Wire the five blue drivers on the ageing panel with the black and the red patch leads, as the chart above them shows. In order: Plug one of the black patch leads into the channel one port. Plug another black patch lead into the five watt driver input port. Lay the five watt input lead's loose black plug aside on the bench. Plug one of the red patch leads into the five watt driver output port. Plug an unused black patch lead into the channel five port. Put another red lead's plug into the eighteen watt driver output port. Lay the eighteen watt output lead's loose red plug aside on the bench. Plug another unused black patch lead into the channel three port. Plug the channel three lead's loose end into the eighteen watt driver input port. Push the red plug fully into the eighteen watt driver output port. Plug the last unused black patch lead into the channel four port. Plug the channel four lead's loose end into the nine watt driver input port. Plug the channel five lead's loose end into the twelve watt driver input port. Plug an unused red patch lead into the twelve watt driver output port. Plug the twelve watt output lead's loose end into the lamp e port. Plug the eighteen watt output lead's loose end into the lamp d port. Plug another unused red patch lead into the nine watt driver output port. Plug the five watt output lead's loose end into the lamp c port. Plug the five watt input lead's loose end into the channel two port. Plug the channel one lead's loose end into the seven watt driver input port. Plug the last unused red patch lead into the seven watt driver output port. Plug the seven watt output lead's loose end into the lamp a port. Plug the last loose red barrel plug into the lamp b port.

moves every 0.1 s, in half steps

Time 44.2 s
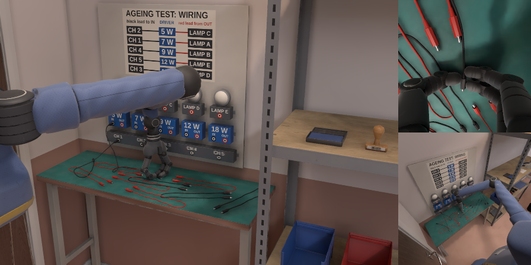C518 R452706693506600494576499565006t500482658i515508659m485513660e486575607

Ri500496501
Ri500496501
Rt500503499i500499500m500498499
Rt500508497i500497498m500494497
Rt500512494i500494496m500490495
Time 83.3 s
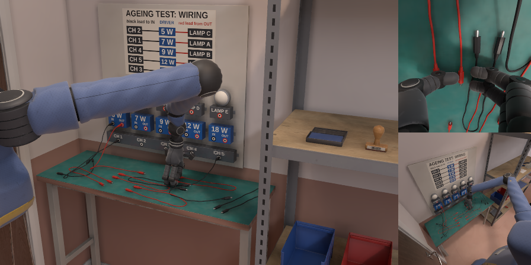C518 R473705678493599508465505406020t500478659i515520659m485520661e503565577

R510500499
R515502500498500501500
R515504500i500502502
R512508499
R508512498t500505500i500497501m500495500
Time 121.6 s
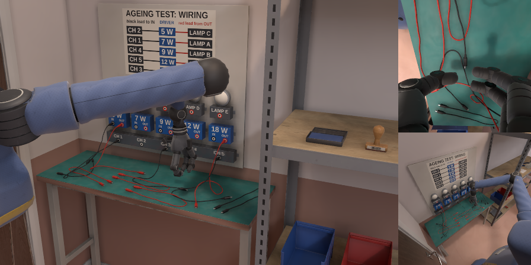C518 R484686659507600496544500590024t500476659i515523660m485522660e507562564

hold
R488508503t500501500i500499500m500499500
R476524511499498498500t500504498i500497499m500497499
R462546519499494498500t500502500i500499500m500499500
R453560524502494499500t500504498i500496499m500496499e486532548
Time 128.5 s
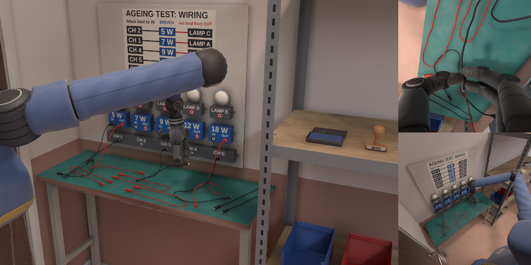C518 R483673661510599498504502600000t500485658i515505659m485511660e505553565

R543390506491418498500t500512493i500492495e493446481
R550396509491422498500i500491495m500489494e491444482
R553400510493422498500e489448484
R553400510493422496500t500513493e488452487
R549418511492428494500e479442500
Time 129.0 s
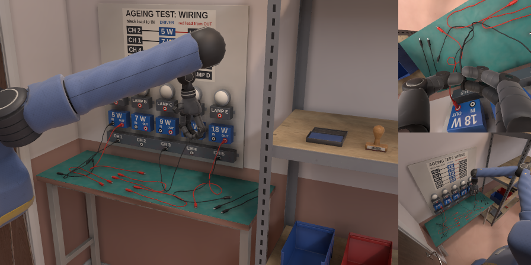C518 R497645664512599500434508574000t500486659i515504659m485511660e503538558

R545446518493436496500e476444511
R539488528495454495500e483478528
R531538535497476497500e494516539
R521570536499490498500e499536546
R516580535e501542546
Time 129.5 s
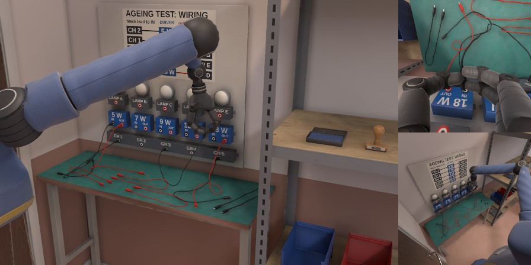C518 R508647672514599500411512545000t500486659i515504660m485511661e499534565

R512564526
R505540517
R498520509
Rt500511494i500492496m500489495
Rt500509495i500494497m500491496
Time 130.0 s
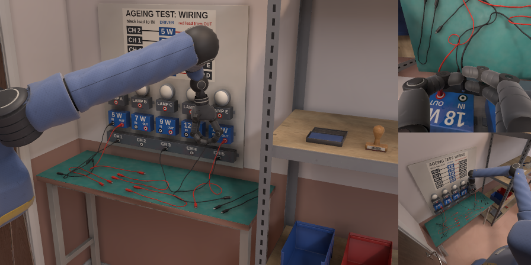C518 R510658677514599501412512545000t500486659i515504660m485511661e499539571

hold
R498498499i500493496
Rt500510494
hold
R501496502
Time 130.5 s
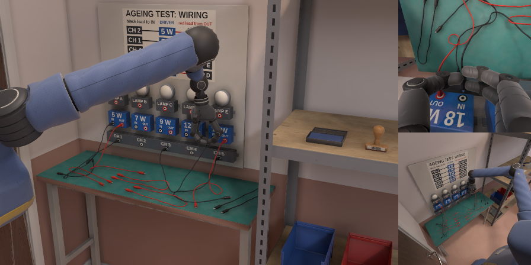C518 R510658677514599501412512545000t500486659i515504660m485511661e499539571

R502496508
R503496512
R506496515500498500500
R506496513
R501496510
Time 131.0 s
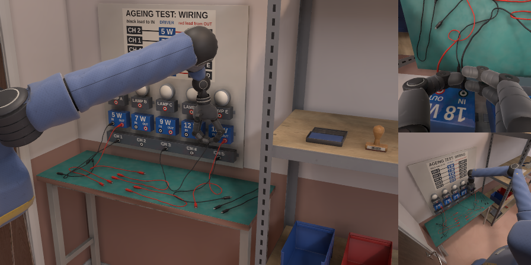C518 R512658680514599501411512544000t500486659i515504660m485511661e498540574

R501496510
R503496512
R504496513
R504496513t500511493m500489494
R504496513t500512492i500492495
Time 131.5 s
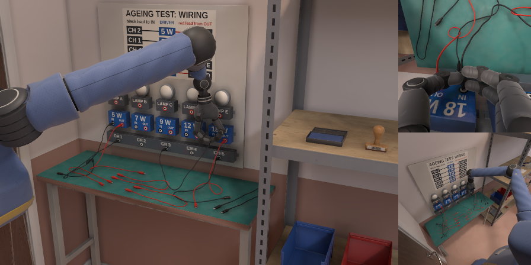C518 R513658682514599501411512544000t500486660i515504660m485512661e497540576

R504496513t500514491i500491494m500487493
hold
Ri500491495
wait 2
R499496504t500513492m500488493
R499496502t500507494i500499497m500494495
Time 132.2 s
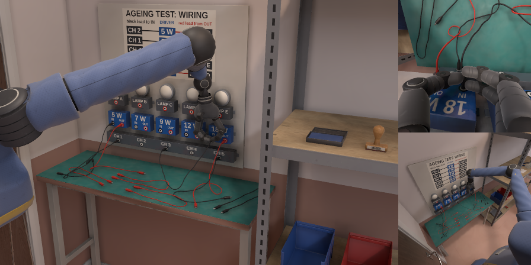C518 R513658683514599501411512544000t500486660i515504659m485512661e497541577

Rt500497499i500511500m500504498
R496496501t500491499i500517500m500510498
Rt500490501i500515501m500511500
R497494497t500492500i500513501
R499482482t500497500i500506501m500505501
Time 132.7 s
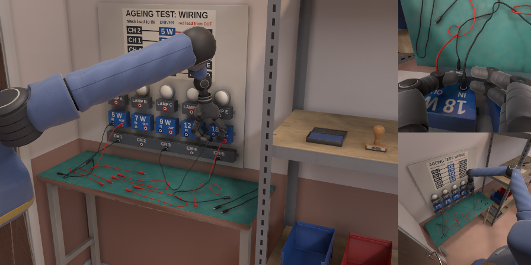C518 R513658683514599501411512544022t500476659i515521660m485521660e497540577

R505468465501500502500i500502500m500503500e508488471
R518468441505498509500m500501500e526496430
R533476426511498518500m500499500e541514397
R538486445515498523500e538530408
R536492479515496525500
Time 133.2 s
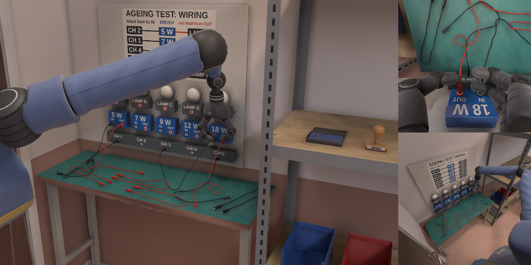C518 R521652669501599510410496543025t500476659i515523660m485523660e504541555

R528496517512496520500
R521498536507498510500
R509496533
R505492517
R501494504
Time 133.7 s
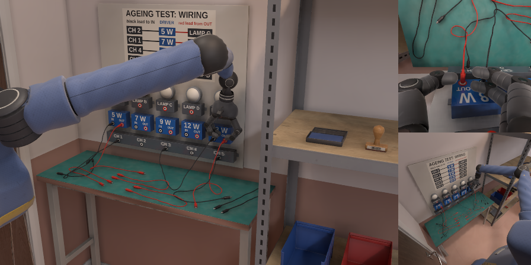C518 R525652676493599514410488541025t500476659i515523660m485523660e505544557

R499496498
hold
hold
hold
hold
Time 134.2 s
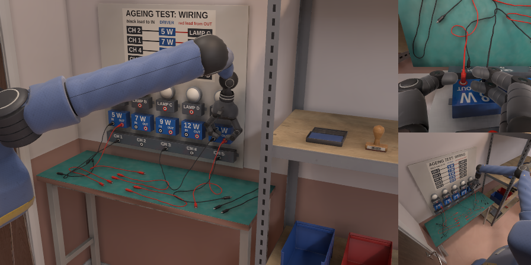C518 R526652676493599515410488541025t500476659i515523660m485523660e505544557

R496496499
hold
hold
R496500501
R496504501
R496512501
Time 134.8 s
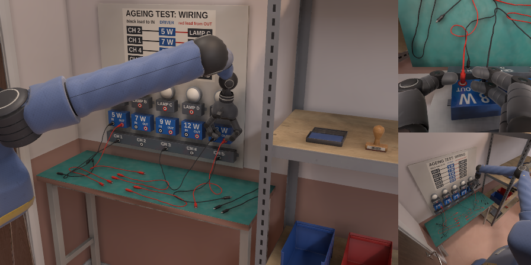C518 R525653676493599515410488541025t500476659i515523660m485523660e505545557

R496516501
R496518501
R496518501
R496512499
R496506499
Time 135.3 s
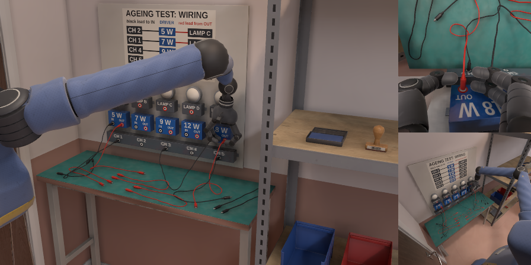C518 R525658677493599515410488541025t500476659i515523660m485523660e506547558

R496500499500500500500
hold
R498496499
Rt500504500i500496500m500496500
Rt500505500i500495500m500495500
Rm500495500
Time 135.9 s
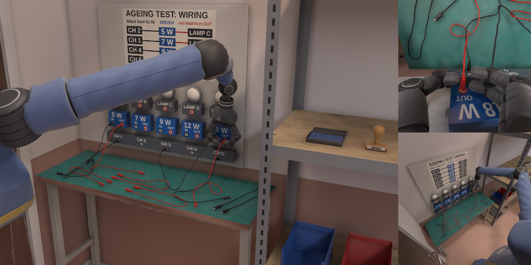C518 R525659677493599514410488541017t500479659i515520660m485519660e506548559

Rt500503500i500495500m500495500
Rt500503500i500495500m500495500
Rt500503500i500495500m500495500
Rt500504500i500495500m500495500
Rt500504500i500495500m500495500
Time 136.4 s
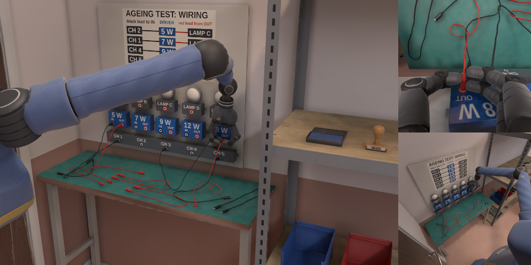C518 R525659677493599514410488541007t500483659i515513660m485513661e506548559

Rt500499500i500495501m500499500
Ri500495500m500500499
Rt500503498i500499499m500497498
Rt500509496i500497497m500493497
Rt500513493i500494495m500489495
